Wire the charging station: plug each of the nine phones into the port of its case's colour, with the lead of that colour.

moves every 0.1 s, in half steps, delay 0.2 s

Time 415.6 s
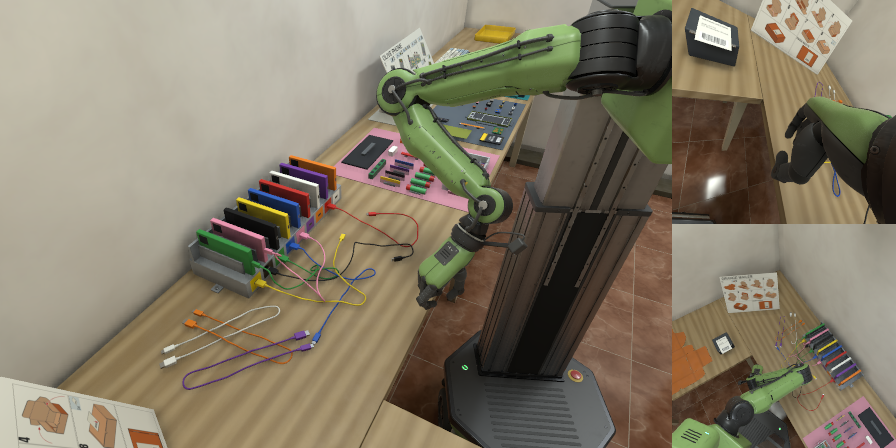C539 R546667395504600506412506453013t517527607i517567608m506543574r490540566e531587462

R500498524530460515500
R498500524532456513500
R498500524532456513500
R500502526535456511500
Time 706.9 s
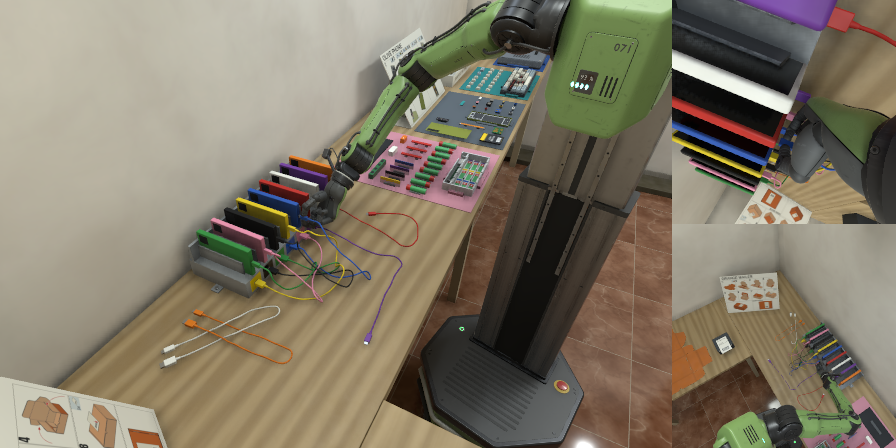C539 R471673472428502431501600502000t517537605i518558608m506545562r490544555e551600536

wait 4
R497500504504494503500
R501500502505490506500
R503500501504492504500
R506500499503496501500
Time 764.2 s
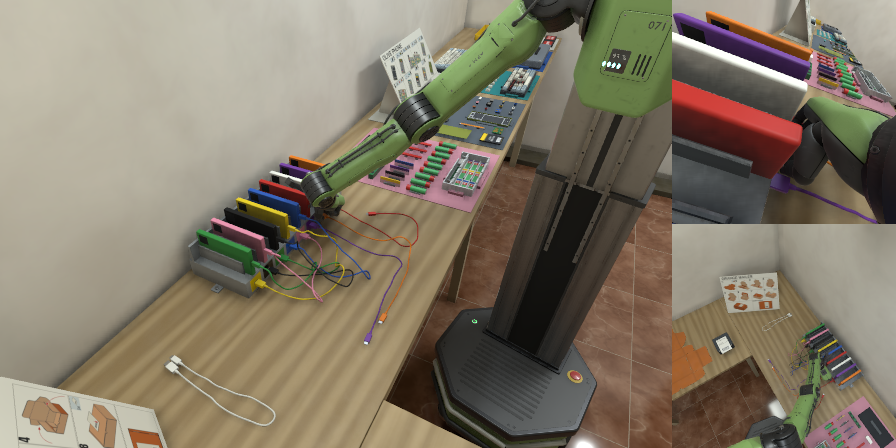C539 R483692496476596513556503583001t511536605i518559608m507545562r490544555e542609481

R500500500t499498500i498501500
R500498500t499497501i496502499
R504498498502498499500t500496500i499502499
R506494495t502493501i499506500m500499503r500499502
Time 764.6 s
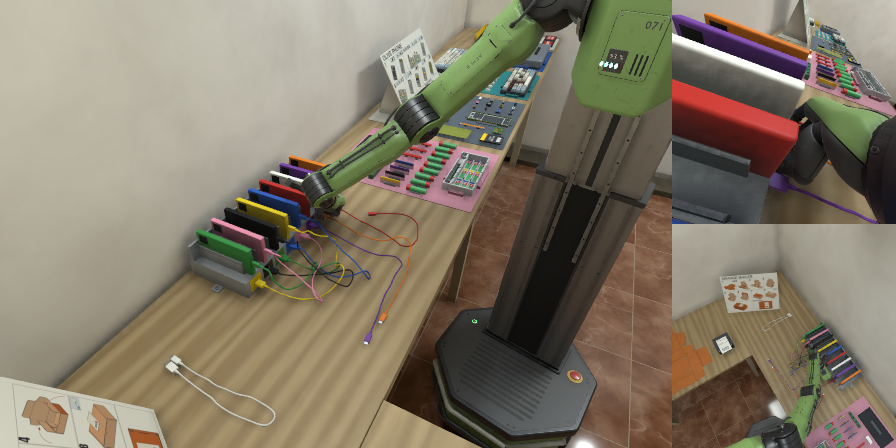C539 R484692496476596515556502583003t510535605i518561608m507545562r490544555e543610483

R510488493504500498500t504491501m500499506r500497506
R514478489506498499500t506491501r500497506
R529466491509496500500t507491502i500502500m500500506r500498506
R547456502515494499500t504497501m500500506r500500505
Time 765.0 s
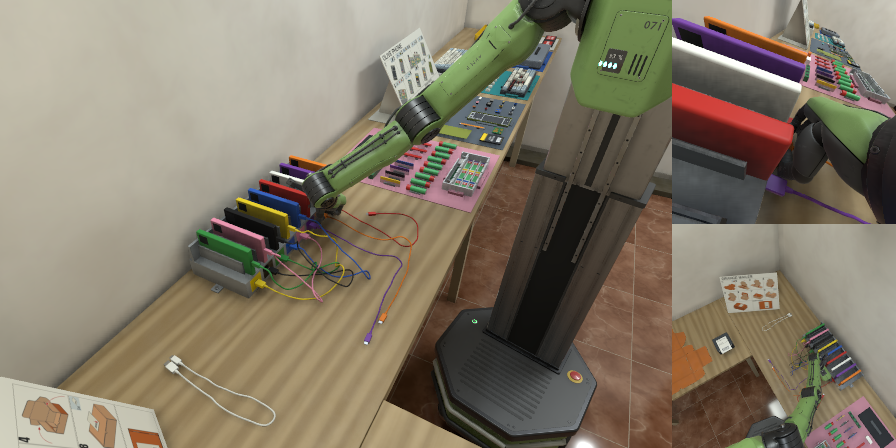C539 R485690496476596516556500583010t514530605i517566608m507544567r490541559e546613486

R561456521516488501500t500502500i500499500r500500504
R573462536513478505500t499504500i500499500
R582472545509466509500m500500501
R589478550504458509500
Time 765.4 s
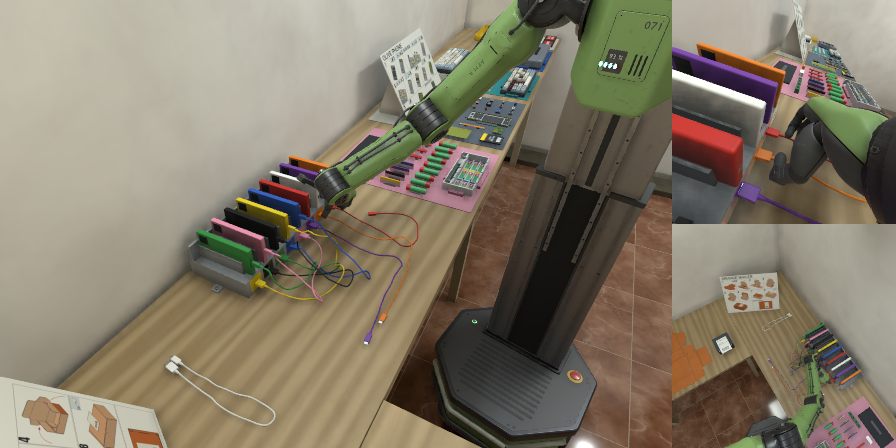C539 R497681499473593524547492588014t518526607i517567608m507544573r490540566e557618501

R599488552500452504500
R604496554496452500500
R599506550494458496500
R586514545494468492500
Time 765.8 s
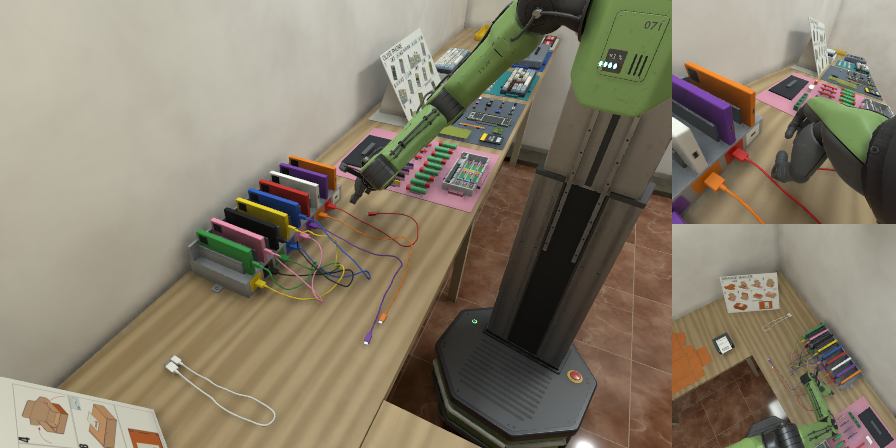C539 R513678508463592516521492597013t518527607i517566608m507544574r490540566e575614529

R570518535496478491500
R552518526496486491500
R531512514
R513506505
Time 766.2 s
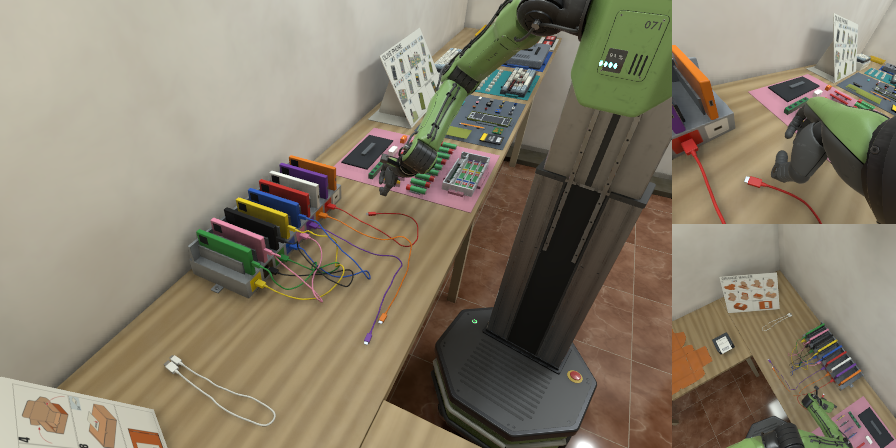C539 R530680516465594504500496600013t518527607i517566608m507544574r490540566e584604543

hold
R501502497500500500500
hold
B500500509
